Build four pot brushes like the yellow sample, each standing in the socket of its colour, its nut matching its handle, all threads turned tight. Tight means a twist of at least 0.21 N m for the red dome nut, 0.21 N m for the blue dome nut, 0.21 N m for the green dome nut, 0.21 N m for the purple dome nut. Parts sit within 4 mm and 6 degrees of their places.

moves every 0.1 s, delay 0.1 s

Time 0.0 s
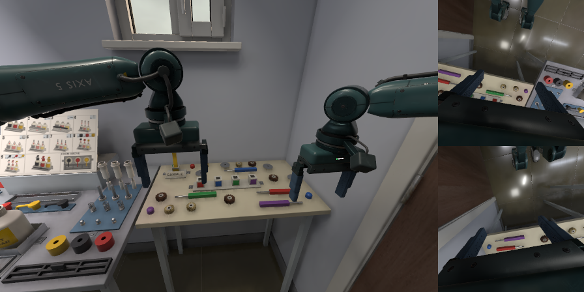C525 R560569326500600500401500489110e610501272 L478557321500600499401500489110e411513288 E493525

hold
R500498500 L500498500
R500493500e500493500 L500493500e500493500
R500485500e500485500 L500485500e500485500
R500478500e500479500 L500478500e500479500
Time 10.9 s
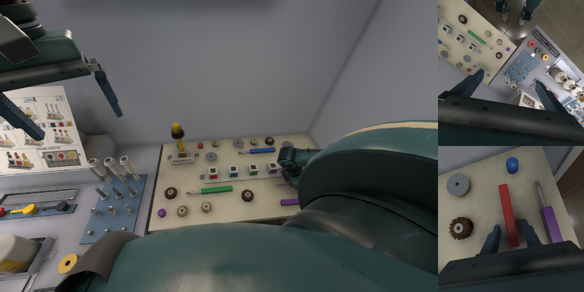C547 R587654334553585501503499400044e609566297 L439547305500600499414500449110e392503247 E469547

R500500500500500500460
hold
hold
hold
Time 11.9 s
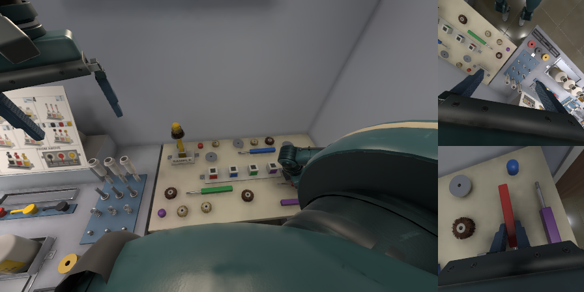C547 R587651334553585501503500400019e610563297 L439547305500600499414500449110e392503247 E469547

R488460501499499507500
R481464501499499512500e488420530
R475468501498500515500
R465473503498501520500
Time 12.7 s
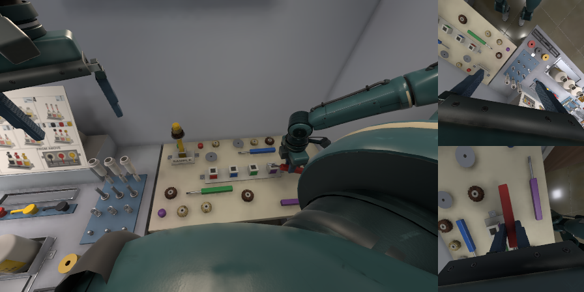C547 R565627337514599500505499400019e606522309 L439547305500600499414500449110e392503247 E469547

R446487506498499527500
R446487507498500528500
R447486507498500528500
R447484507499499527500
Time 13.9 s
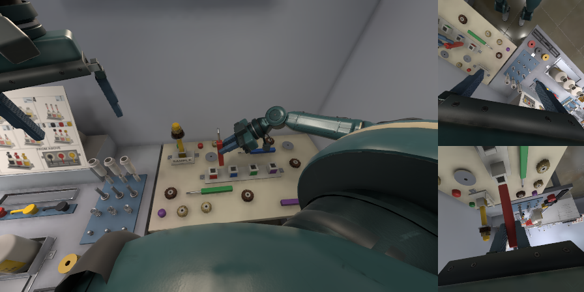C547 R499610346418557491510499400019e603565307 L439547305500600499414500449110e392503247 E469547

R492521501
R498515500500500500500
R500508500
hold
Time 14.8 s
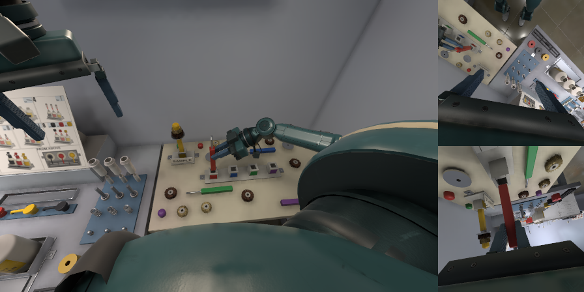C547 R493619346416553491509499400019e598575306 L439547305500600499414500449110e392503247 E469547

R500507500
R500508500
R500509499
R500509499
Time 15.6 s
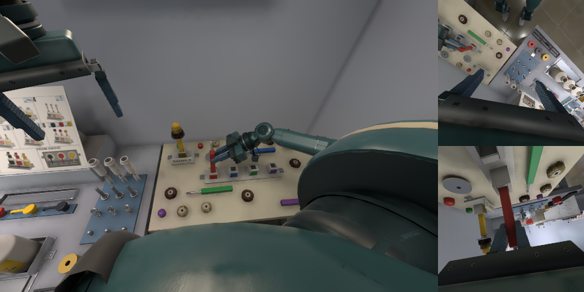C547 R493624346416553491509499400019e597578305 L439547305500600499414500449110e392503247 E469547

R501507500
R501512500
R500514501
R500514501
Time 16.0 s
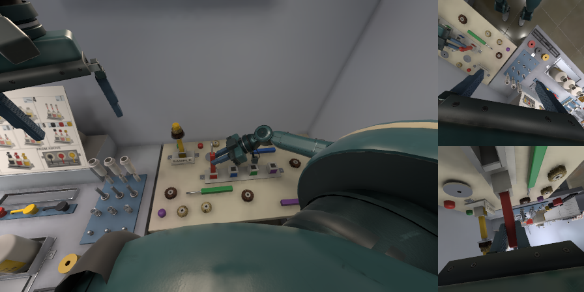C547 R493628346415553491509499400019e596579304 L439547305500600499414500449110e392503247 E469547

R500512500
R501509500
R501505500501500500519
hold
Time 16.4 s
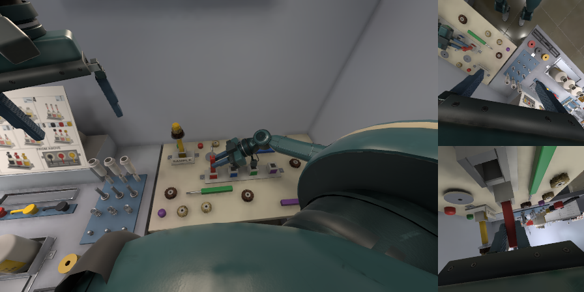C547 R493632346415553491510499400019e594582303 L439547305500600499414500449110e392503247 E469547

R500502500500500500500
hold
hold
hold
R503496500
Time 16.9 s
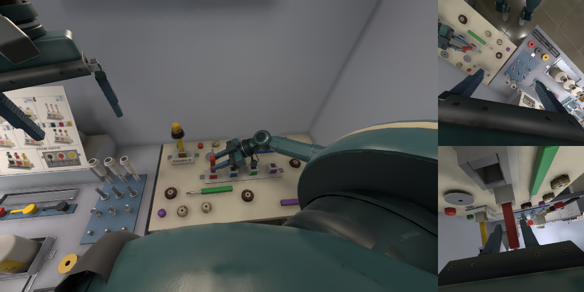C547 R493633346415552491510499400038e594583303 L439547305500600499414500449110e392503247 E469547

R508492502500500499500
R520485505500500496500
R530480509501500491500
R532485513502500484500
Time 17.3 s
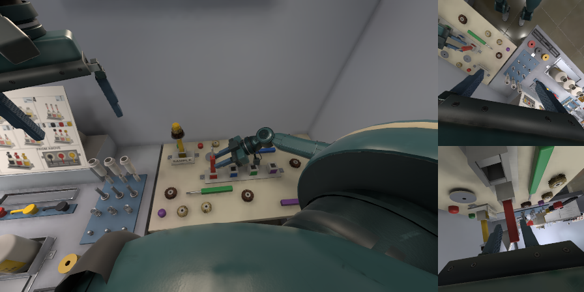C547 R498629347417555492509499400038e597579303 L439547305500600499414500449110e392503247 E469547

R529495517502499478500
R527502520502499475500
R527504523503500473506
R527505523503501473500
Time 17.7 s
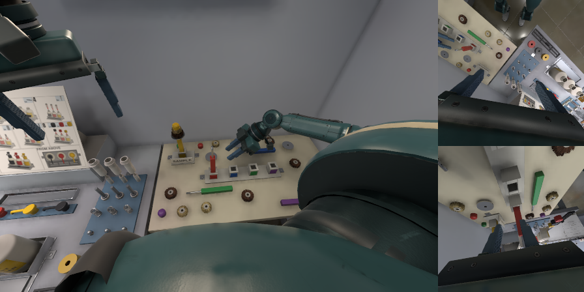C547 R510626354436576493510499401038e600567309 L439547305500600499414500449110e392503247 E469547

R527504523503500473500
R527504522503500473500
R528503522503500473500
R527502521503500474500
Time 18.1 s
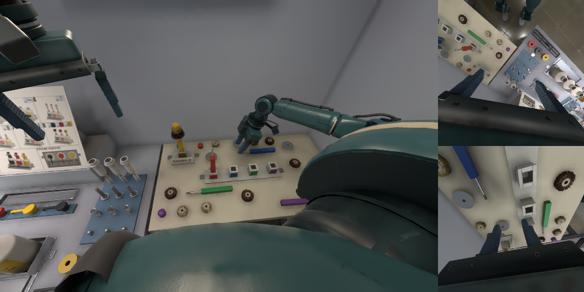C547 R522627364471596496509499400044e594566316 L439547305500600499414500449110e392503247 E469547

R527502522503500474500
R527502522503500473500
R527502521502500474500
R527506521502500475500
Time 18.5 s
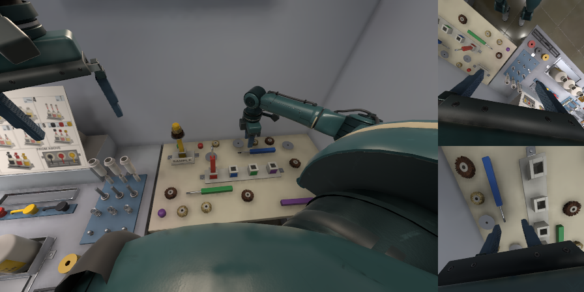C547 R534628373509600500509499400044e585568322 L439547305500600499414500449110e392503247 E469547

R525512518502499479500
R518519513502499486500
R512523507501499494500
R506518502
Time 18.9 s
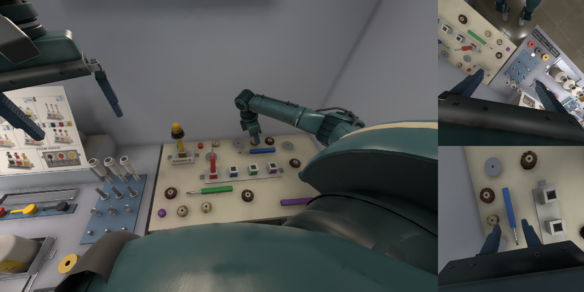C547 R545632380538592502509499400044e576570326 L439547305500600499414500449110e392503247 E469547

R502510500500500500500
hold
hold
hold
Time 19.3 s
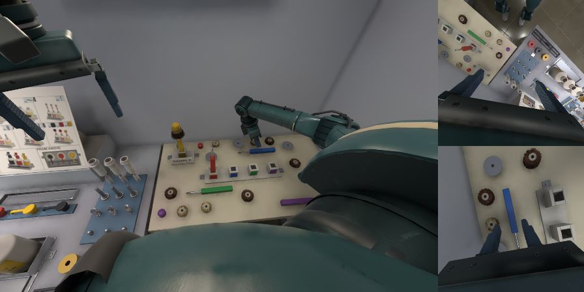C547 R546637381540592502509499400044e575572326 L439547305500600499414500449110e392503247 E469547

hold
R501506500
R502513500
R504521500
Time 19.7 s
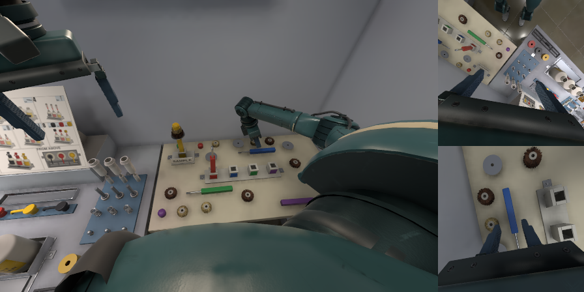C547 R547639381539592503509499400044e575572326 L439547305500600499414500449110e392503247 E469547

R506527500
R506529500
R505526501
R504519501
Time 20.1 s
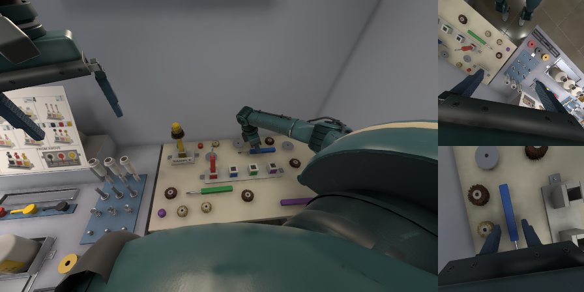C547 R549650381540592502509499400044e573575325 L439547305500600499414500449110e392503247 E469547

R502511500
R501505500
hold
hold
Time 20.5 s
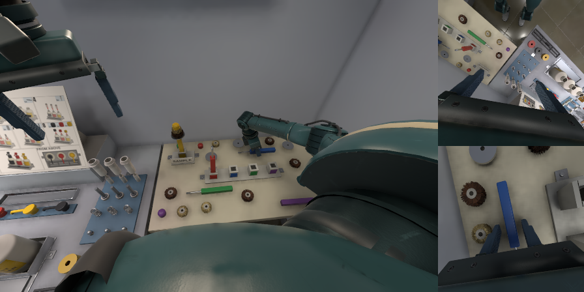C547 R550654381539592503509499400044e572578324 L439547305500600499414500449110e392503247 E469547

R500500500500500500460
R500500500500500500460
R500500500500500500460
R500500500500500500466
hold
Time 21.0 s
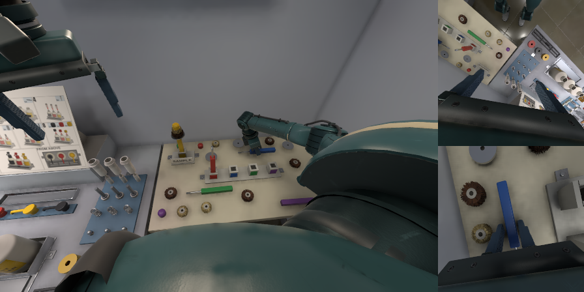C547 R550654381539592503509499400025e572578324 L439547305500600499414500449110e392503247 E469547

hold
hold
hold
R500495500
R500488500
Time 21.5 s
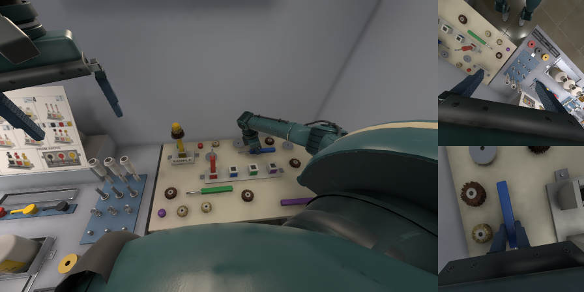C547 R550654381539592503509499400019e572578324 L439547305500600499414500449110e392503247 E469547

R499474499500502502500e511487503
R497463497500506505500e517482502
R494458495500513512500
R490460492500520520500
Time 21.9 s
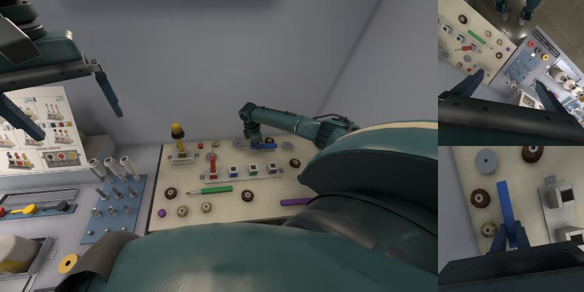C547 R549642380534594501503500400019e576573325 L439547305500600499414500449110e392503247 E469547

R486467488502523524500
R483474486504525524500
R480482483506524524500
R478485481509525524500
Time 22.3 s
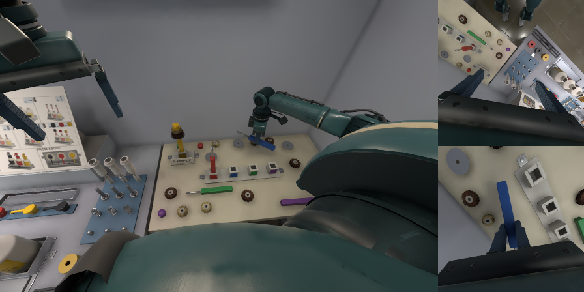C547 R542630375501600500469500405019e589567320 L439547305500600499414500449110e392503247 E469547

R477486481511524522500
R477485482512524522500
R479486483513523520500
R480486483515523518500
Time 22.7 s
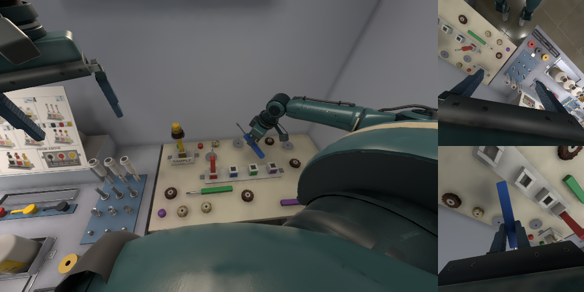C547 R533624368474594523437502422019e603557311 L439547305500600499414500449110e392503247 E469547

R482487483515521516500
R483487483515520514500
R484487484516520513500
R485485486518520512500
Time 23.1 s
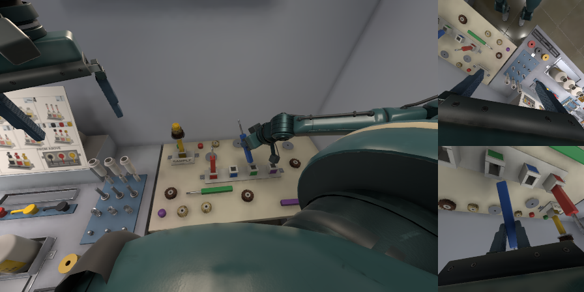C547 R526618361468579552416502445019e609547307 L439547305500600499414500449110e392503247 E469547

R485483486521522511500e494552489
R486481485523524509500
R487484484522524508500
R489496484518518505500
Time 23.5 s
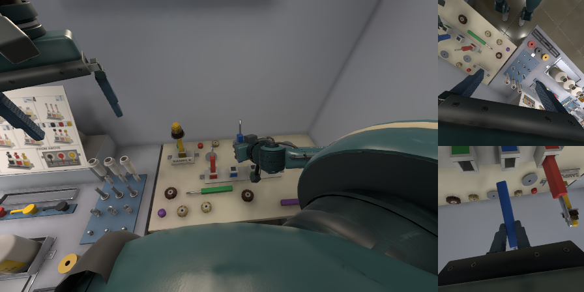C547 R520611354480554582403501475019e606566302 L439547305500600499414500449110e392503247 E469547

R491509487512512502500
R494519492507507500500
R496522496503503500500
R499516499
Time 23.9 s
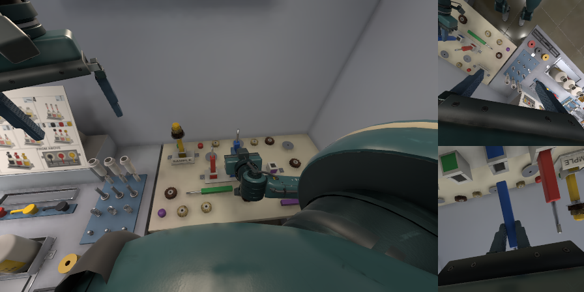C547 R516616350492540591400501491019e596589293 L439547305500600499414500449110e392503247 E469547

R500507500
R500502500500500500500
hold
hold
